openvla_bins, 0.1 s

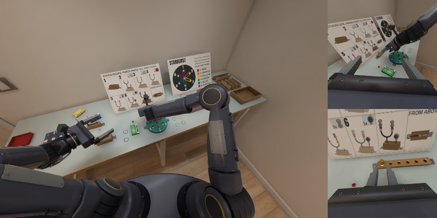R -132 3 794, -28 -8 96, 93 -28 25, 22. L -302 74 560, 58 -42 69, 77 55 -32, 110. Base. Camera 673, 0 -66 -75

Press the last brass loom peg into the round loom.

125 123 132 128 128 128 51 128 128 128 128 128 128 255 128 128 128
